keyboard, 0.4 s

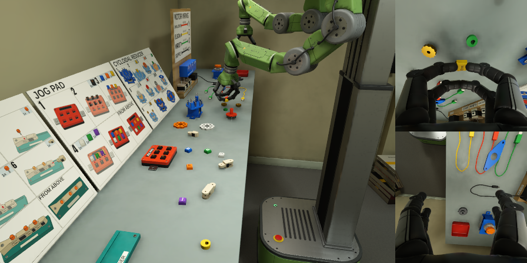R 265 240 1732, 0 100 0, -100 0 7, 126, tips 18 -74 147, 18 74 147, -18 74 147, -18 -74 147. L 124 404 1336, -12 95 28, -92 0 -40, 12, tips 19 15 131, 18 -14 131, -18 -6 130, -18 5 130. Base. Camera 445, 0 40 92, 100 1 0

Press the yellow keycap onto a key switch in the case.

L> d8 r45 s82 q31 x12
